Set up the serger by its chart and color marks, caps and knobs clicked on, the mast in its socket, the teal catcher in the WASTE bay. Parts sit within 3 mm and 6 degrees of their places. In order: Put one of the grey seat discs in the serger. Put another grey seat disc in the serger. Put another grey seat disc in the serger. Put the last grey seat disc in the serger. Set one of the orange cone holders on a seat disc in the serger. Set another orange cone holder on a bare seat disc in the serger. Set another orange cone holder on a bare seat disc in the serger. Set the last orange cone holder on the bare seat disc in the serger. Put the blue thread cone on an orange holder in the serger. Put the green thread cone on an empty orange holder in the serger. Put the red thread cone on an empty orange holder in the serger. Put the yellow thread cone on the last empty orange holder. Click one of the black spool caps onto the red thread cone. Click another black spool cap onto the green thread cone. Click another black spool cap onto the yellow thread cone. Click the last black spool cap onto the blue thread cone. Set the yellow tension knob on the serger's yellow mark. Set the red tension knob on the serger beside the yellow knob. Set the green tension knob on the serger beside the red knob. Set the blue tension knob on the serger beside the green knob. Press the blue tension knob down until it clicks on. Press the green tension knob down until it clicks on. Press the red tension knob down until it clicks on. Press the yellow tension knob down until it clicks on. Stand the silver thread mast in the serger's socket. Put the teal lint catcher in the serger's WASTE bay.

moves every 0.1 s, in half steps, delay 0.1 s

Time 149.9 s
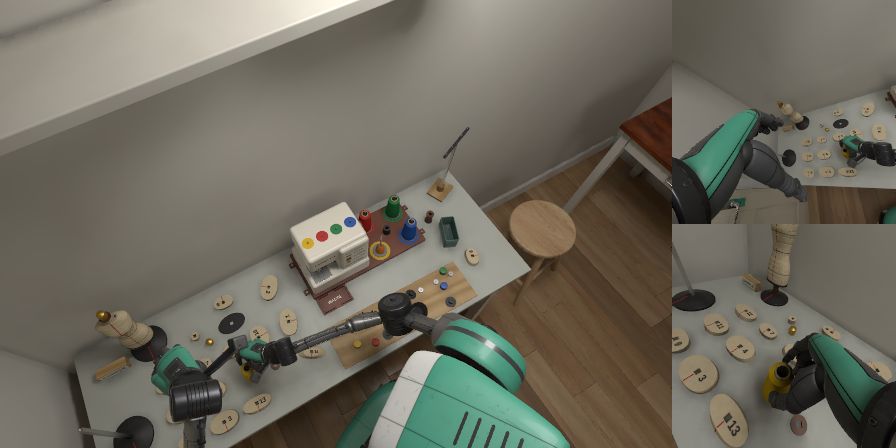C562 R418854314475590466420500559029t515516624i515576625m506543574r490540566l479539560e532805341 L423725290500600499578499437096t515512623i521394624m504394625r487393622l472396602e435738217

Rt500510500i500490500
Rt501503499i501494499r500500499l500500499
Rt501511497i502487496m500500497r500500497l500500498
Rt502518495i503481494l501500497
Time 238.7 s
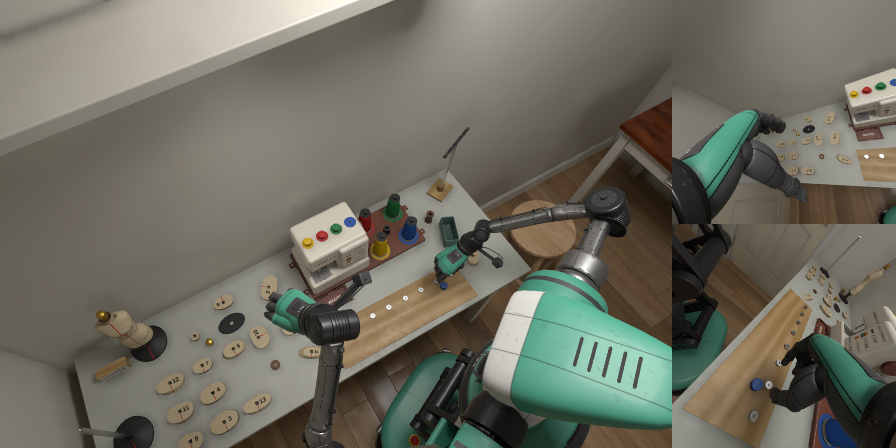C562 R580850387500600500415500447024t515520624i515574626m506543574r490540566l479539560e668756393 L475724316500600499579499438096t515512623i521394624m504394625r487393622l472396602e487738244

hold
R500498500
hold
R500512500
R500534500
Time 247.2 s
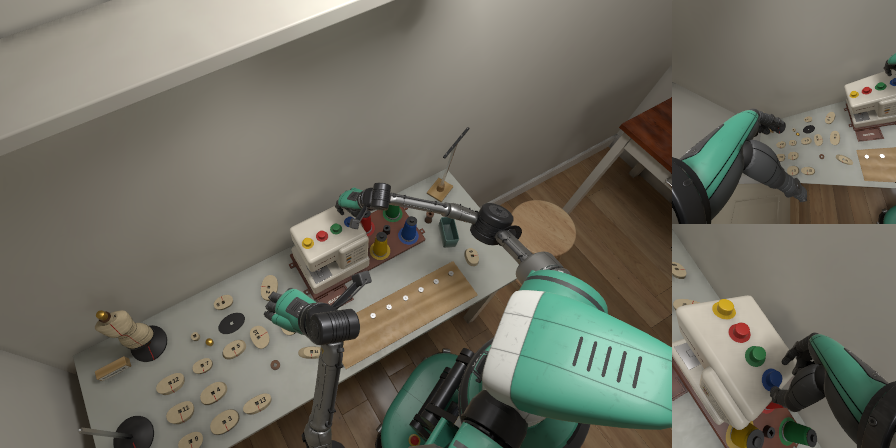C562 R499808422501600499420501559024t515521624i515575625m507544573r490540563l478540557e601781399 L475725316500600499579499438096t515512623i521394624m504394625r487393622l472396602e487738244

R513428493509498521500i500498500m500500501r500500502l500500502
R529450492509498521500r500500502
R543480493508498520500
R544510494507498519500
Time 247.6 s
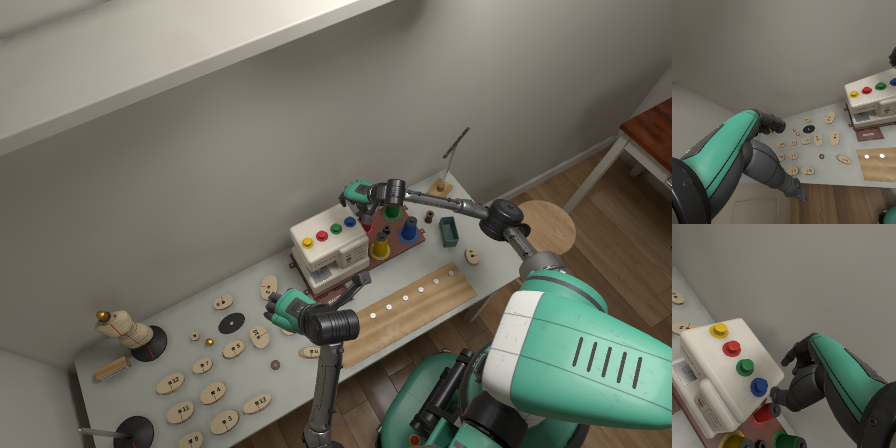C562 R501795421487599505420486558023t515521624i515573625m507544574r490540565l478539559e608780401 L475725316500600499579499438096t515512623i521394624m504394625r487393622l472396602e487738244

R524538496508496520500
R499556501508496520500
R476552504505498514500
R466536505503500509500
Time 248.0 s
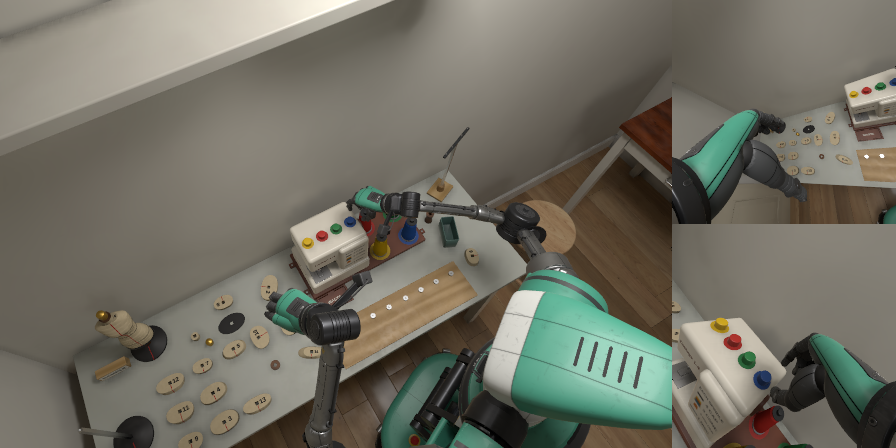C562 R505803421471595510422470555023t515521624i515573625m507544574r490540566l478540559e621786401 L475724316500600499579499438096t515512623i521394624m504394625r487393622l472396602e487738244

R476518504
R493506501501500501500e496496501
hold
hold
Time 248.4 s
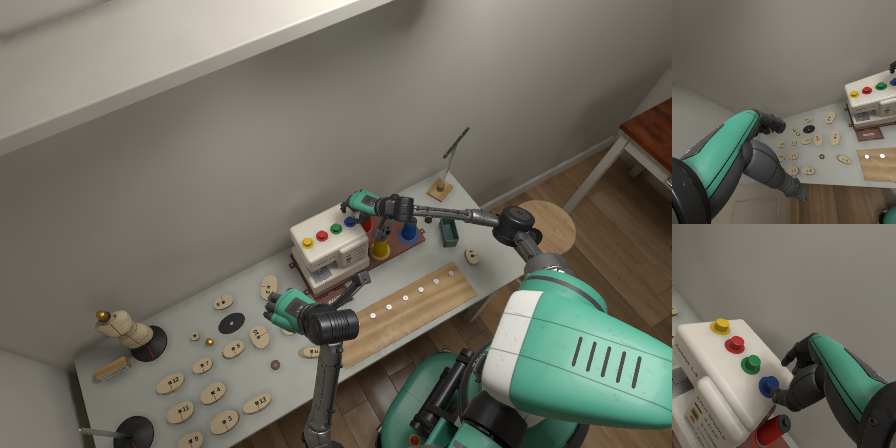C562 R501807422468594511423467555023t515521624i515573625m507544574r490540566l478540559e619788400 L474725316500600499579499438096t515512623i521394624m504394625r487393622l472396602e487737244

Rt501500500i500501500
Rt518508500i500511500m499500508r500500502
Rt542528492i500538494m498512533r499501521l501497506
Rt550548476i506557482m497557550r496531550l496510533
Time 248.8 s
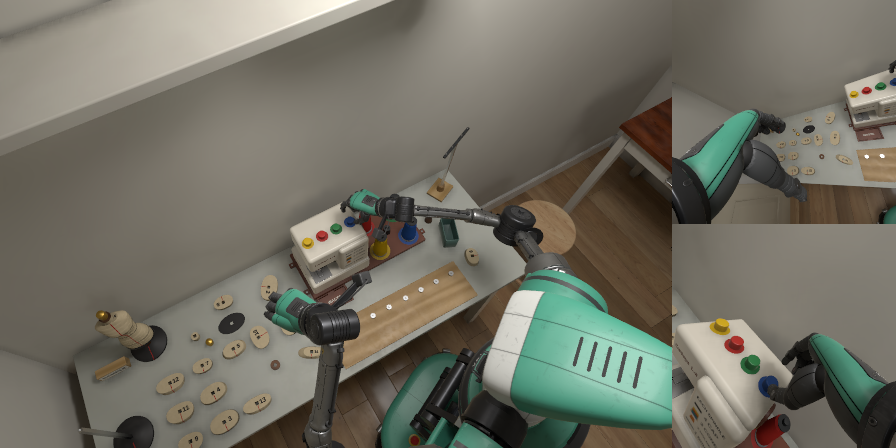C562 R501806422468594511423467555022t526525625i515580625m506543580r490540568l478539560e619787400 L475725316500600499579499438096t515512623i521394624m504394625r487393622l472396602e487737244

Rt532561460i509551476m498600524r493584542l486547543
Rt501558457i509529481m500594490r493600507l480578520
Rt487536472i506513488m501553475r497566485l485567495
Rt493513488l492536484
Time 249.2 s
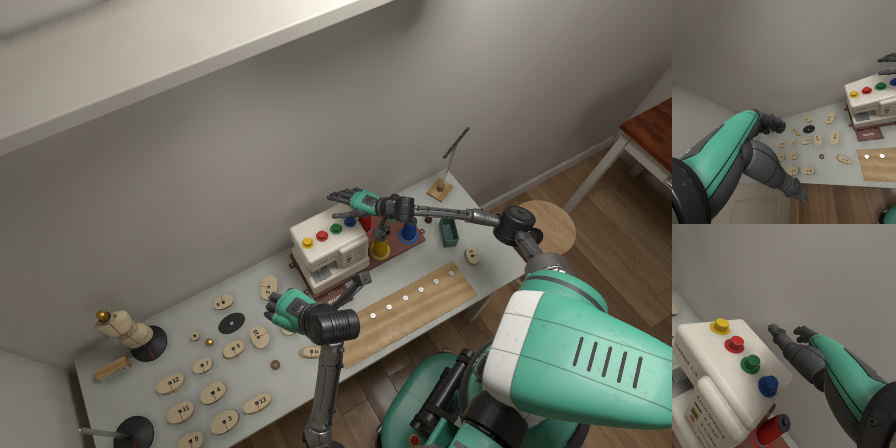C562 R501806422468594511423467555032t568595579i524638602m504645610r483630611l462599601e619787400 L475725316500600499579499438096t515512623i521394624m504394625r487393622l472396602e487737244

Rt497499501i498491509m500494505r501500500l499511491
Rt497485510i491459526m499453523r501475513l502494504
Rt486472514i492427527m500408505r504425509l508458515
Rt475460508i495424513m502408466r506409471l515426495
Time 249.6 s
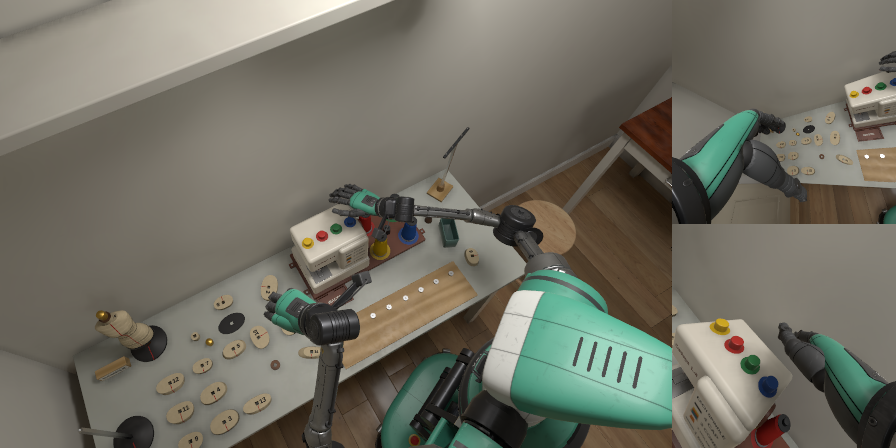C562 R501806422468594511423467555010t557593583i519615619m503620623r484621614l460613593e619787400 L475725316500600499579499438096t515512623i521394624m504394625r487393622l472396602e487737244

Rt468460497m503444449r505436451l515434466
Rt477472493i501479497m502484465r503477460l519468461
Rt488486496i500494499l506494475
Rt495496497r500499493l500500492
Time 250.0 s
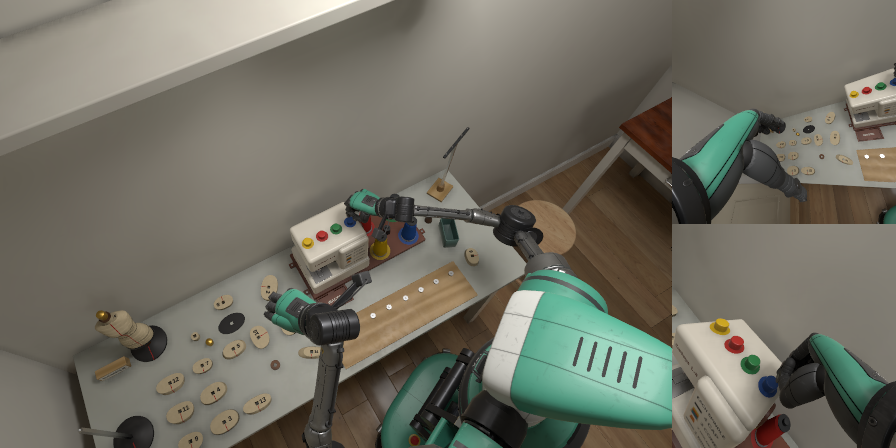C562 R501806422468594511423467555000t525549583i517553626m506544576r490540572l478539566e619787400 L475725316500600499579499438096t515512623i521394624m504394625r487393622l472396602e487737244

R500502500t497498498r500500495l500501496
R501514501t498498499i501496499l500500498
R501526501t499498499
R503526500
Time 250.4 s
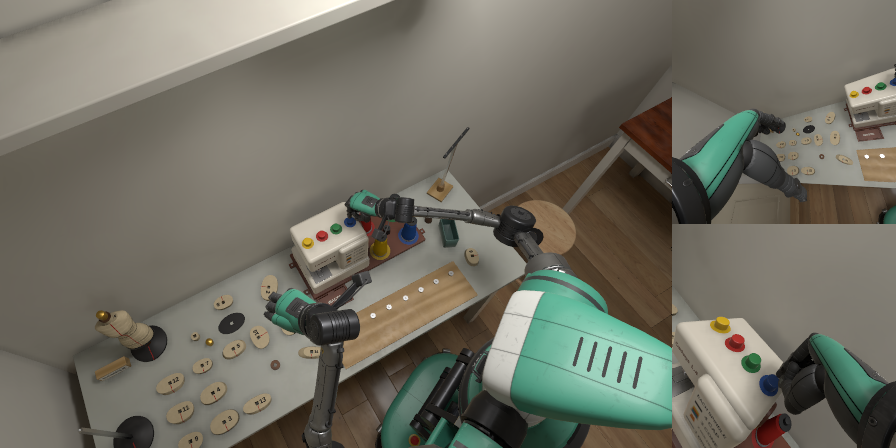C562 R501808422468594511423467555000t522545581i517549625m506544575r490540566l477539560e619788400 L475725316500600499579499438096t515512623i521394624m504394625r487393622l472396602e487737244

R503522500
R501526501
R500536500
R500548500i500499500
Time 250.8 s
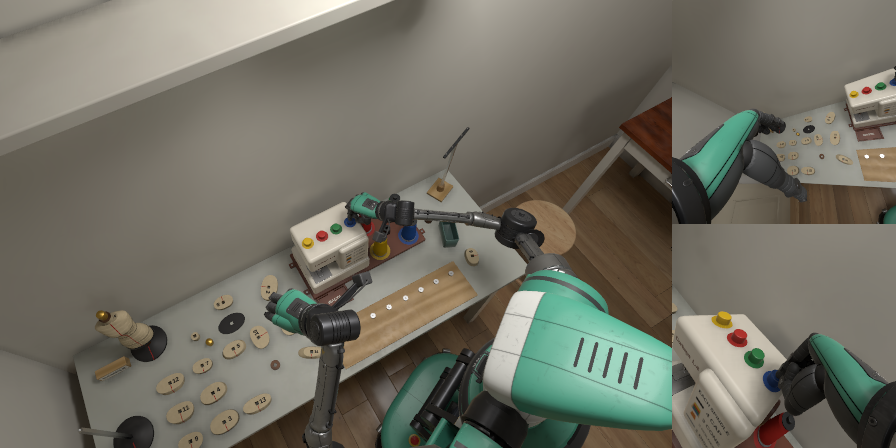C562 R501812422467593512423466554000t521545580i517549625m506544575r490540566l477538559e620789399 L475724316500600500579500438096t515512623i521394624m504394625r487393622l472396602e487737244

R500556500
Ri500497499
R498550504
R497530506i501494498
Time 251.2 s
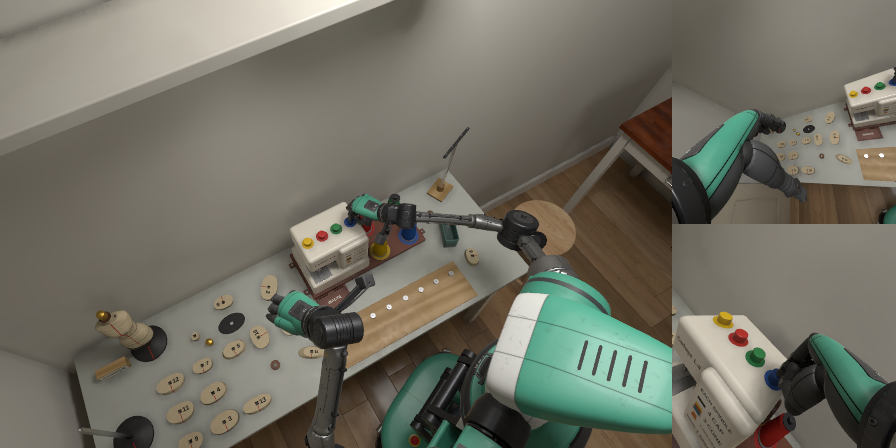C562 R502812422464592513424463554000t521545580i517552626m506544575r490540566l477538559e621791399 L476724315500600500579500438096t515512623i521394624m504394625r487393622l472396602e487738244

R491506503
R469488491i501493498
R451474475
R446476469i500499500
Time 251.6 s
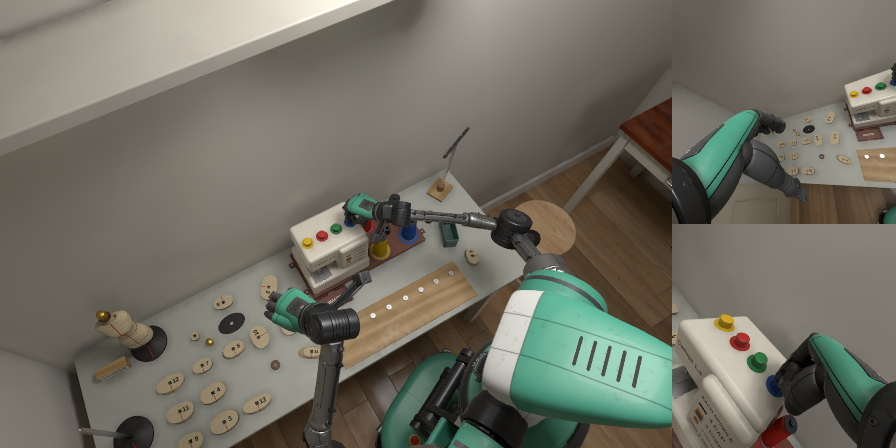C562 R499811421468594511423467555000t521545580i517547624m506544575r490540566l477538559e618790399 L475725317500600499579499438096t515512623i521394624m504394625r487393622l472396602e487738244

R457490472i500501500
R476498484i500502501
hold
hold
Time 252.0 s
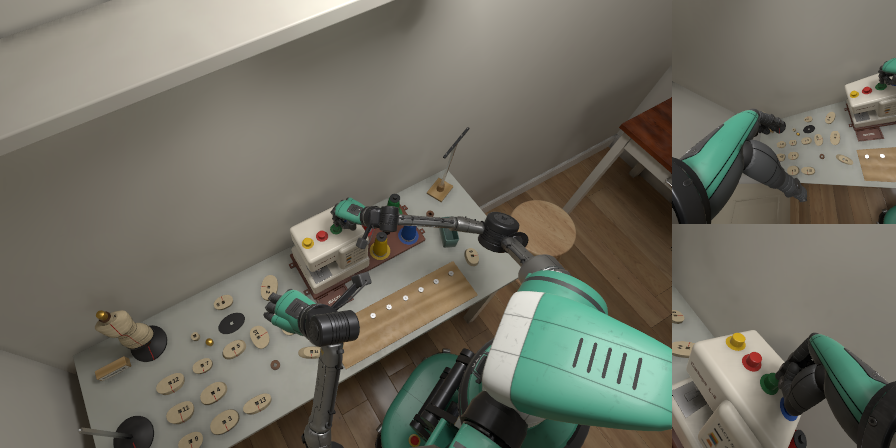C562 R490808416468594511423467555000t521544580i518546624m506544575r490540566l477538559e608790397 L475724316500600499579499438096t515512623i521394624m504394625r487393622l472396602e487737244

hold
hold
R499498499
hold
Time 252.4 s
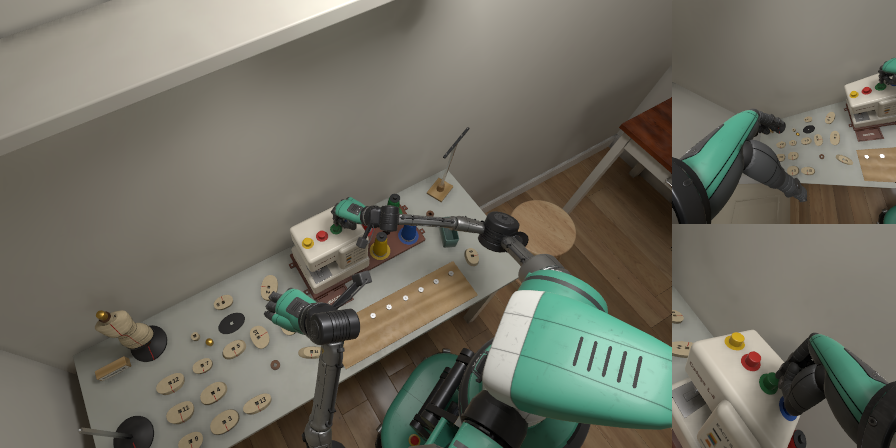C562 R490808416468594511423467555000t521544580i518548624m506544575r490540566l477538559e608790397 L475724316500600499579499438096t515512623i521394624m504394625r487393622l472396602e488737244

R501500499
hold
hold
hold
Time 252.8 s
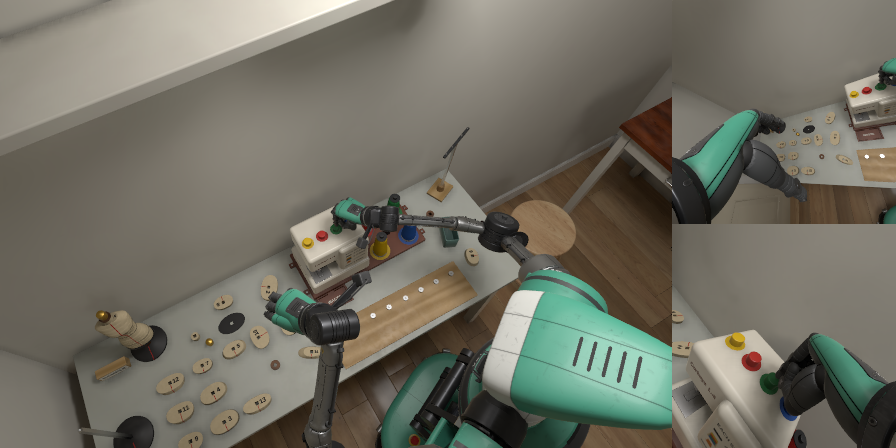C562 R490808416468594511423467555000t521544580i518548624m506544575r490540566l477538559e608790397 L475724316500600499579499438096t515512623i521394624m504394625r487393622l472396602e487737244

R500510500
R500522500e503502500
R500532500
R500534500
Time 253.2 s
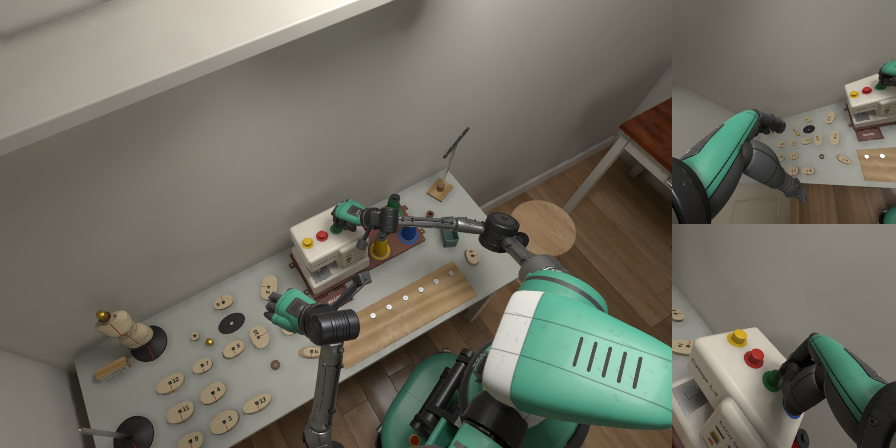C562 R490811416468594511423467555000t521544580i518547624m506544575r490540566l477538559e609791397 L475725316500600499579499438096t515512623i521394624m504394625r487393622l472396602e487737244

R501544499i499501500
R500558500i499501500
R497560503
R497554503i500501500
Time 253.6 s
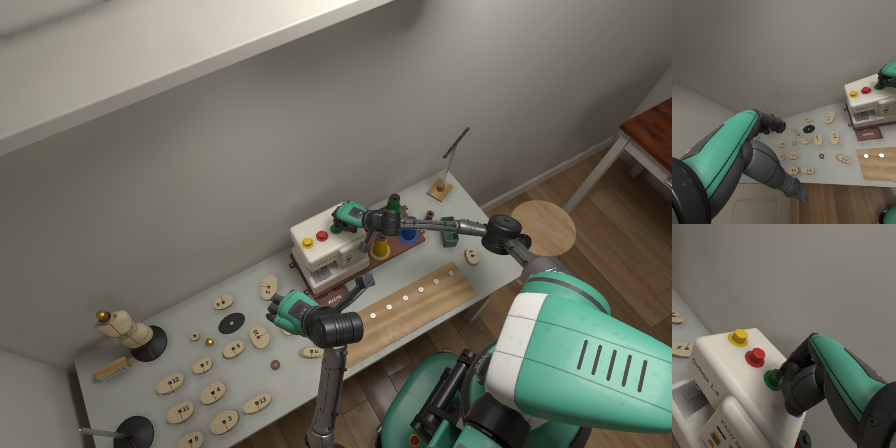C562 R490811415465593513424463554000t521544580i517549625m506544575r490540566l477538559e610792396 L476724315500600500579500438096t515512623i521394624m504394625r487393622l472396602e487737244

R496534504i500501500
R491510503i499502501
R471490492i500497499
R451476477i499502501
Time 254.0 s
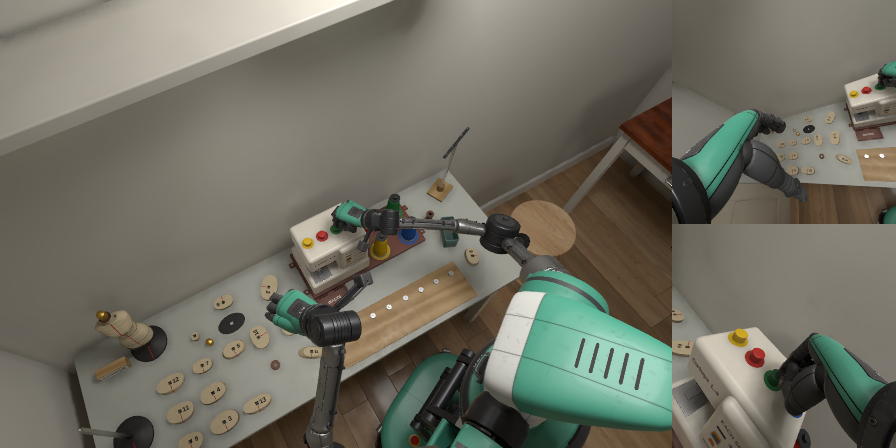C562 R489811415467594512423466555000t521544580i517550625m506544575r490540566l477538559e609792396 L475725316500600499579499438096t515512623i521394624m504394625r487393622l472396602e487738244

R446474469i500497499
R456488470i500498500
R475496482
hold
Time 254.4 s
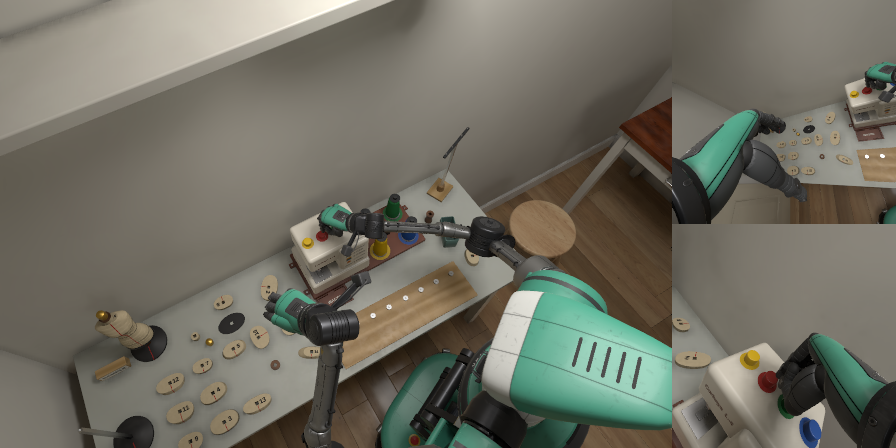C562 R480808410468594511423468555000t521544580i517548625m506544575r490540566l477538559e598790393 L474724316500600499579499438096t515512623i521394624m504394625r487393622l472396602e487737244

hold
hold
R500500500
hold
R499506499
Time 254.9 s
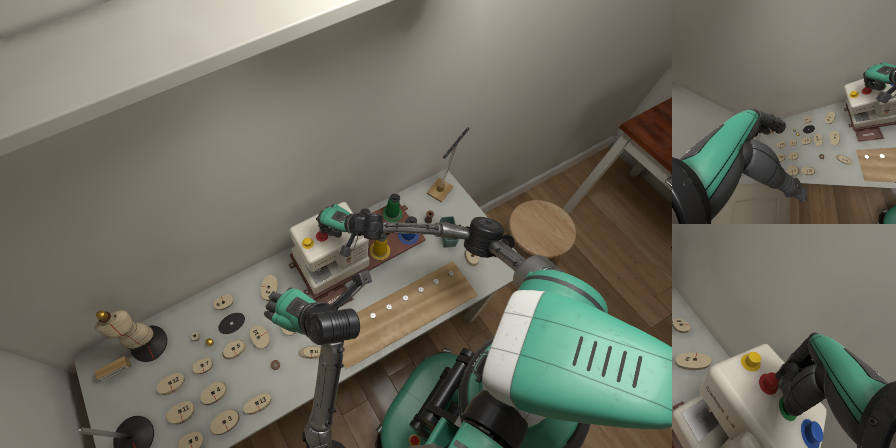C562 R479808410468594511423467555000t521544580i517546624m506544575r490540566l477538559e597790393 L475724316500600499579499438096t515512623i521394624m504394625r487393622l472396602e488737244

R499518501e501500501
R499528501
R501532501
R501538499
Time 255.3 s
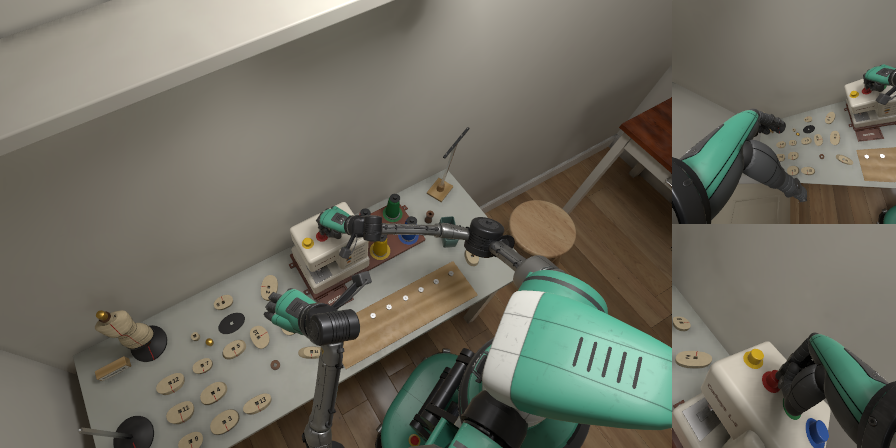C562 R478811410468594511423467555000t521544580i517546624m506544575r490540566l477538559e597790393 L475725316500600499579499438096t515512623i521394624m504394625r487393622l472396602e487738244

R501552499i500502501
R500560500i500502501
hold
R494544503
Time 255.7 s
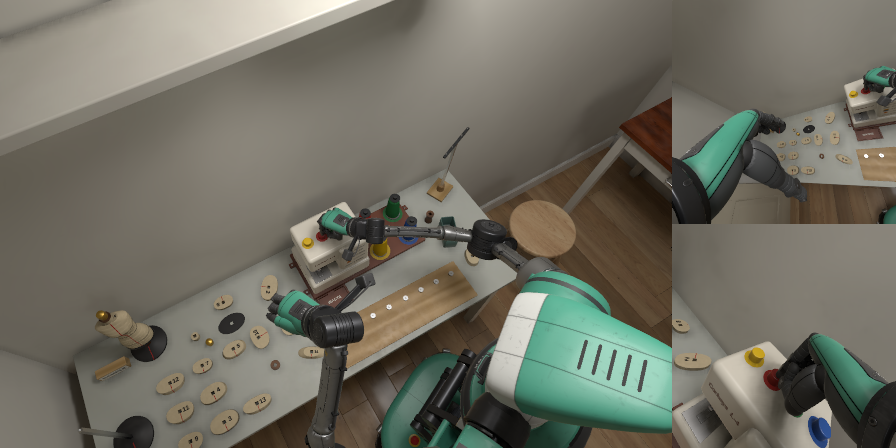C562 R479812409465593513424464554000t521544580i517549625m506544575r490540566l477538559e598792392 L476724315500600500579500438096t515512623i521394624m504394625r487393622l472396602e487737244

R493522504i500499500
R480500497
R459482483i500499500
R446474472
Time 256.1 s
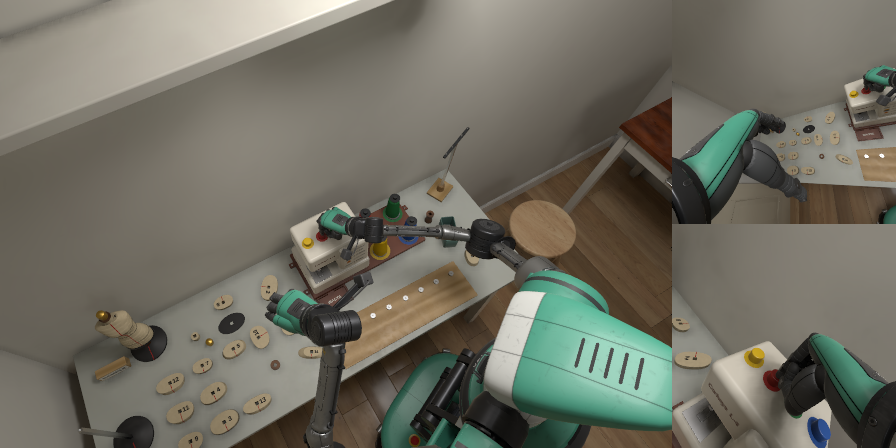C562 R478811409467594512423466555000t521544580i517548625m506544575r490540566l477538559e597791392 L475725316500600499579499438096t515512623i521394624m504394625r487393622l472396602e487738244

R449480469i500499500
R465494475
R485498490
hold
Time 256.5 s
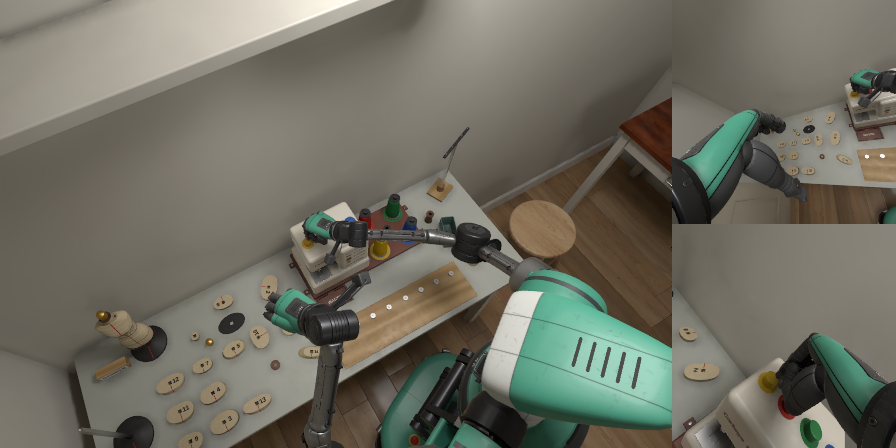C562 R467808403468594511423468555000t521544580i517547624m506544575r490540566l477538559e586788387 L475724316500600499579499438096t515512623i521394624m504394625r487393622l472396602e487737244

hold
hold
hold
R501512499
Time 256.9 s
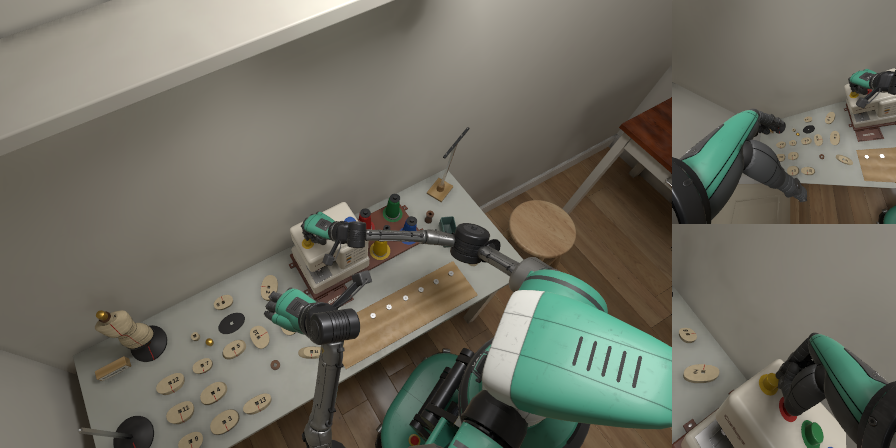C562 R467808403468594511423467555000t521544580i517548624m506544575r490540566l477538559e586788387 L475724316500600499579499438096t515512623i521394624m504394625r487393622l472396602e488738244

R501524499e506504500
R501532499
R500532500
R501546499
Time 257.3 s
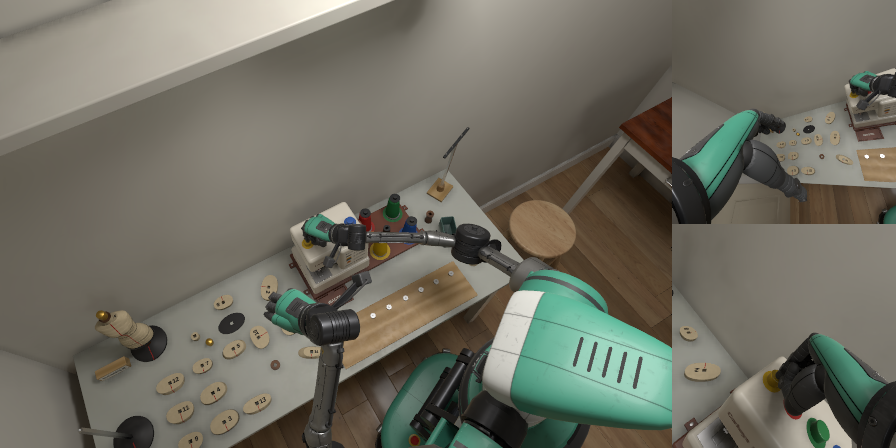C562 R467811403467594511423467555000t521544580i517547624m506544575r490540566l477538559e586789387 L475724316500600499579499438096t515512623i521394624m504394625r487393622l472396602e488737244

R500558500
R499560501
R496554504
R494538505i501497499
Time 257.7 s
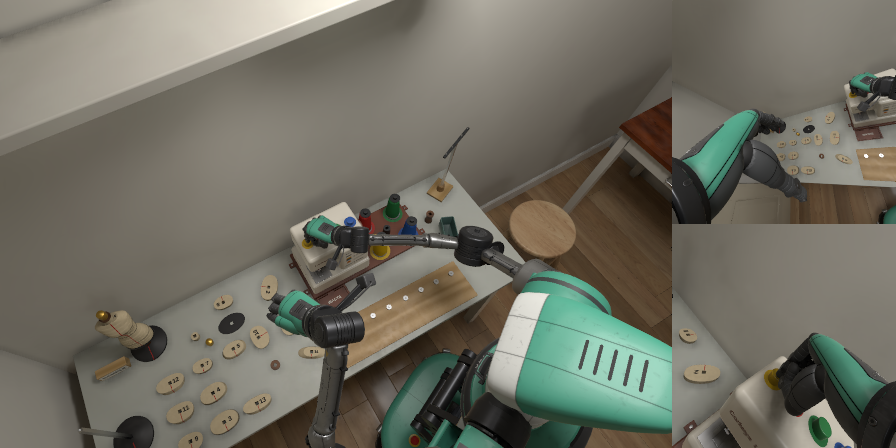C562 R468812402465593513424464554000t521544580i517551625m506544575r490540566l477538559e587790387 L476724315500600500579500438096t515512623i521394624m504394625r487393622l472396602e488737244

R496516507i501496499
R497484506
R497452503i500496499
R499434501i500499499
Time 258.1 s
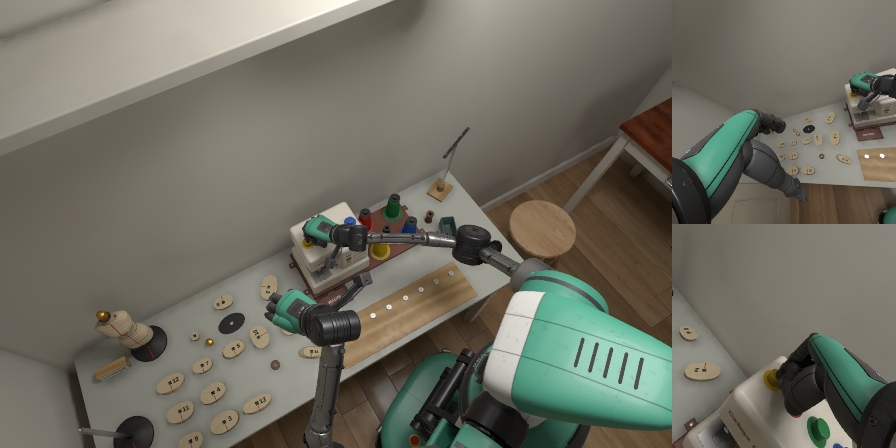C562 R467811403468594511423467555000t521544580i518548625m506544575r490540566l477538559e586789387 L475725316500600499579499438096t515512623i521394624m504394625r487393622l472396602e487738244

R503446497i500501500
R504472499e498484507
Ri500502501
hold
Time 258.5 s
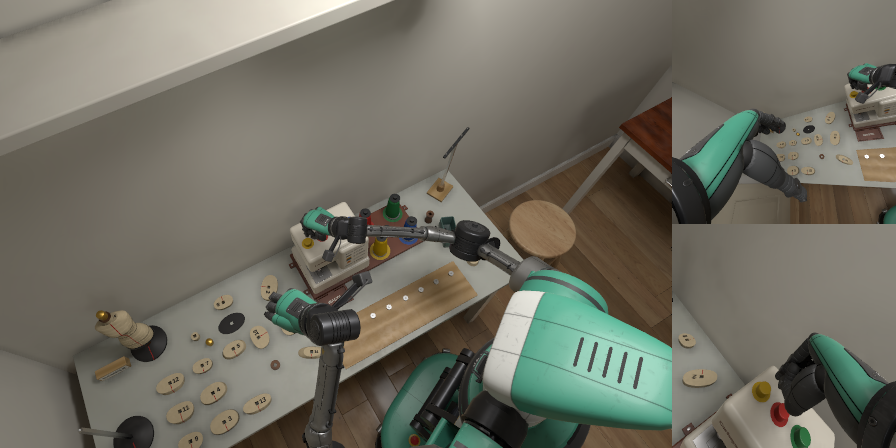C562 R467800403468594511423467555000t521544580i518546624m506544575r490540566l477538559e585785388 L475724316500600499579500438096t515512623i521394624m504394625r487393622l472396602e487737244

hold
hold
hold
Rt499500502i499504501
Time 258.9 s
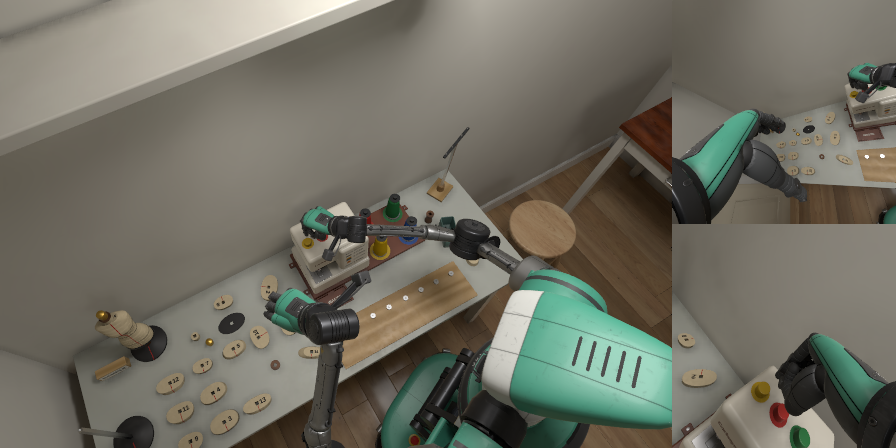C562 R467801403468594511423467555000t521544580i518547624m506544575r490540566l477538559e585784388 L475725316500600499579499438096t515512623i521394624m504394625r487393622l472396602e487737244

Rt499498518i498518504
Rt497481538i497538504l501500500
Rt495458540i498549499
Rt495448523i499540495
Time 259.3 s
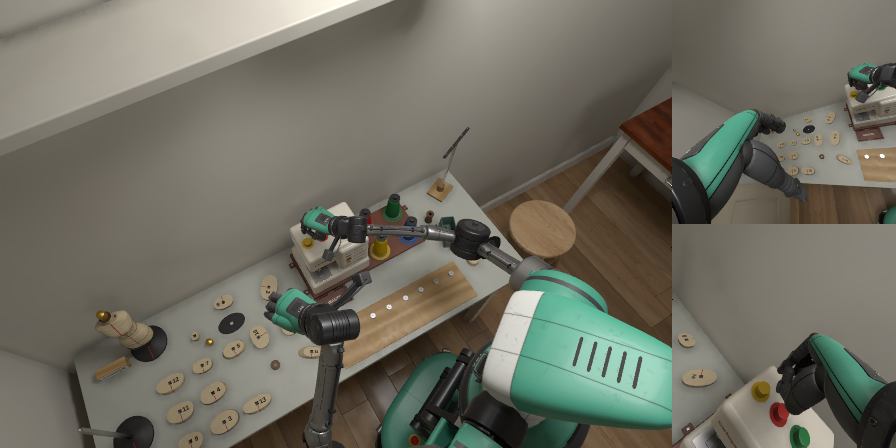C562 R467801403468594511423467555000t520541600i516566628m506544575r490540566l478538559e585784388 L475724316500600499579499438096t515512623i521394624m504394625r487393622l472396602e487737244

Rt497463506
Rt499481498i500512497
Rl501501500
hold
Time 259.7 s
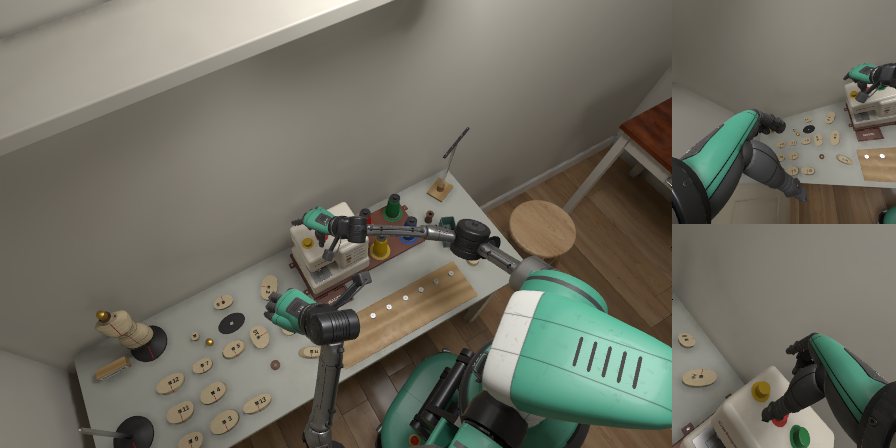C562 R467801403468594511423467555068t515490624i515603625m506544575r490540566l478538559e585784388 L475724316500600499579499438096t515512623i521394624m504394625r487393622l472396602e487737244

hold
R521492510t500509502i500490502
R545486524t500515502i500485502
R567482541499500499500t500515501i500484501
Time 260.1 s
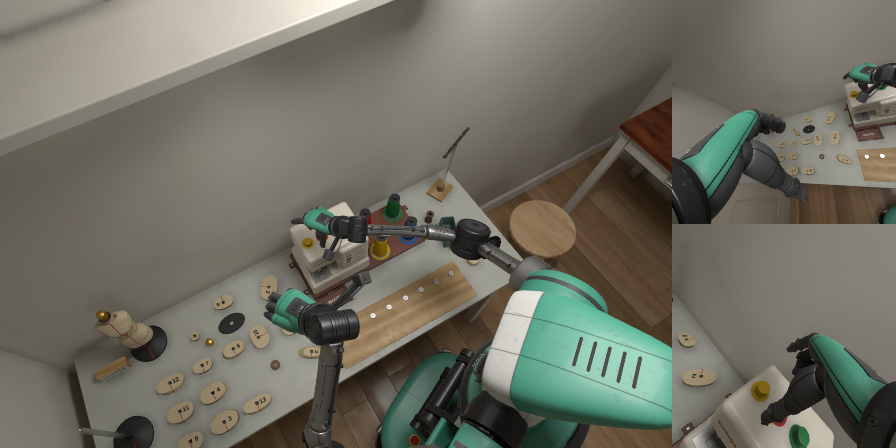C562 R469800404468594511423467555069t515490623i515603624m506544575r490540566l479539559e586785389 L474725316500600499579499438096t515512623i521394624m504394625r487393622l472396602e488738244

R583480553499502496500t500511500i500489500
R590480561497502494500t500509500i500489500
R592482562496500493500t500511500i500488500e574486535
R592478562496500493500t500511500i500489500e574480532
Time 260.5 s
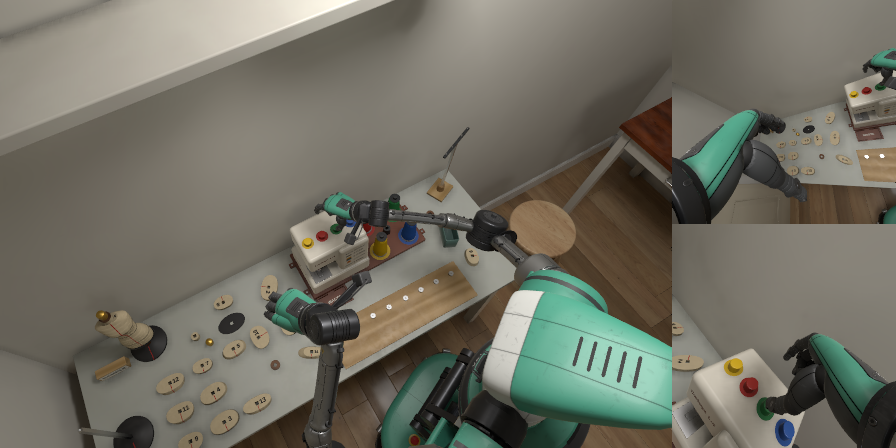C562 R485796415470595511423469556042t515507625i515585626m506544575r490540566l479539559e600785397 L475724316500600499579499438096t515512623i521394624m504394625r487393622l472396602e487738244

R592476559496502493500t500509500i500495500
R592476556496502490500t500498500i500498500
R592472556496502490500t500502499i501493499m500500499r500501499l500500499
R593470555496502490500i500497500m500500499r500501500l500499500
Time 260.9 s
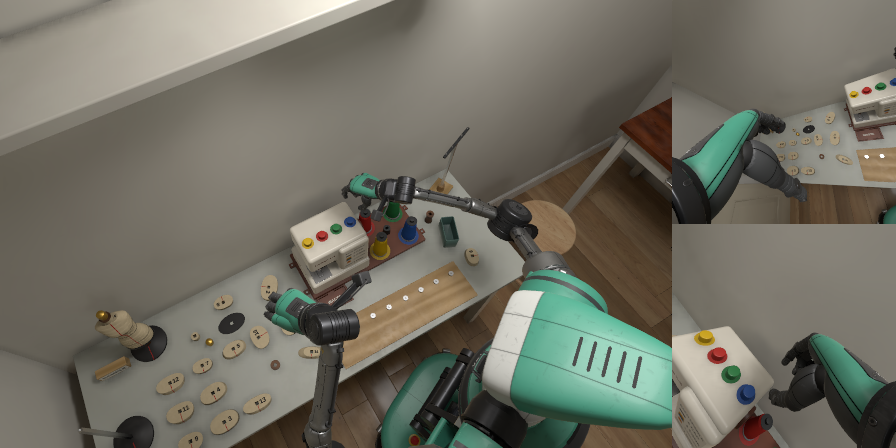C562 R505792428476597509422475557028t515517625i515575626m506544574r490540566l479539559e616781402 L475725316500600499579499438096t515512623i521394624m504394625r487393622l472396602e487738244

R592472554496502490500t500505500m500499500
R590472555496500490500t500503500i500498500m500500501l500500501
R590472558495500491500t500508499i501492498m500500498r500500498l500501499
R592476559496502490500t500501500i500499500m500501500r500499500l500501500
